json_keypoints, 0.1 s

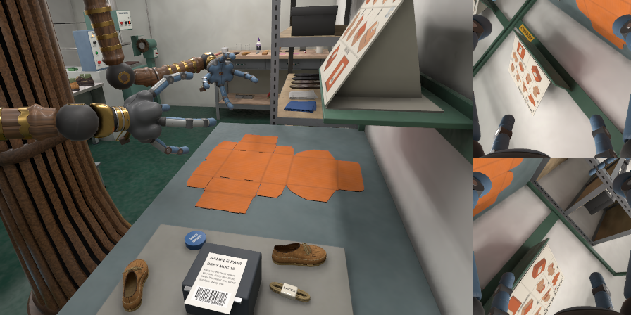R 523 -59 253, 50 84 -19, 10 16 98, 190, tips 0 -105 179, 104 0 179, 0 104 179, -104 0 179. L 548 364 253, 59 -78 -19, -12 15 -98, 189, tips 0 104 179, 104 0 179, 0 -104 179, -105 0 179. Base. Camera 855 -794 500, -22 87 -44, 97 23 -4
{"right": {"points": [462.9, -159.9, 275.9, 513.0, -75.7, 150.2, 533.8, -41.9, 356.1], "thumb": [0.0, -104.9, 179.0], "index": [104.4, 0.0, 178.9], "middle": [0.0, 104.5, 178.9], "ring": [-104.5, 0.0, 178.9]}, "left": {"points": [476.7, 457.8, 275.8, 535.4, 379.1, 150.5, 560.0, 348.3, 356.0], "thumb": [0.0, 104.4, 179.0], "index": [104.4, 0.0, 179.1], "middle": [0.0, -104.5, 179.1], "ring": [-104.9, 0.5, 179.3]}, "base": [0.0, 0.0, 0.000]}

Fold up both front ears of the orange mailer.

{"right": {"points": [462.1, -159.2, 256.2, 512.2, -75.0, 130.7, 533.0, -41.2, 336.4], "thumb": [0.0, -104.8, 179.0], "index": [104.9, 0.0, 179.2], "middle": [0.0, 105.0, 179.2], "ring": [-104.9, 0.0, 179.2]}, "left": {"points": [476.7, 457.4, 256.4, 535.2, 378.8, 130.9, 560.0, 347.8, 336.3], "thumb": [0.0, 104.5, 178.9], "index": [104.7, 0.0, 179.0], "middle": [0.0, -104.6, 179.0], "ring": [-104.8, 0.5, 179.4]}, "base": [0.0, 0.1, 0.000]}
